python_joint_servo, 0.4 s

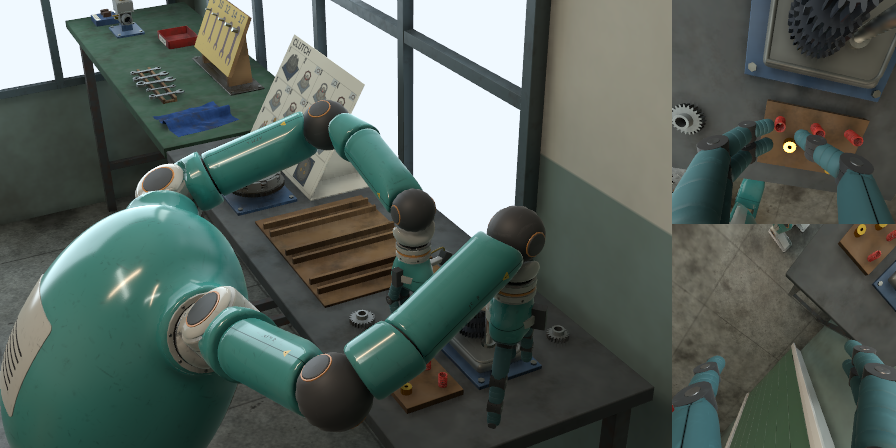R joints 156 108 -98 93 107 -113 -31, 430 -475 225, 0 1 -100, 65 76 1, 126, tips 0 -75 146, 12 74 147, -12 74 147. L joints 142 28 -92 87 -67 78 10, 450 -103 68, 0 0 -100, 25 -97 1, 22, tips 0 20 146, 12 -19 146, -12 -19 146. Torso joints 328. Base. Camera -108 -1412 1070, 27 83 -49, 94 -33 -4
right.servo_j([2.722, 1.893, -1.717, 1.630, 1.875, -1.979, -0.537])
right.gripper.move(0.126)
right.move_thumb(0.000, -0.075, 0.146)
right.move_index(0.012, 0.074, 0.147)
right.move_middle(-0.012, 0.074, 0.147)
left.servo_j([2.479, 0.495, -1.602, 1.525, -1.176, 1.369, 0.173])
left.gripper.move(0.022)
left.move_thumb(0.000, 0.020, 0.146)
left.move_index(0.012, -0.019, 0.146)
left.move_middle(-0.012, -0.019, 0.146)
torso.move(0.328)
base.move(0.000, 0.000, 0.000)

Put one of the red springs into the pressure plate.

right.servo_j([2.721, 1.893, -1.717, 1.631, 1.875, -1.978, -0.537])
left.servo_j([2.459, 0.488, -1.642, 1.549, -1.196, 1.316, 0.187])
left.move_index(0.012, -0.018, 0.146)
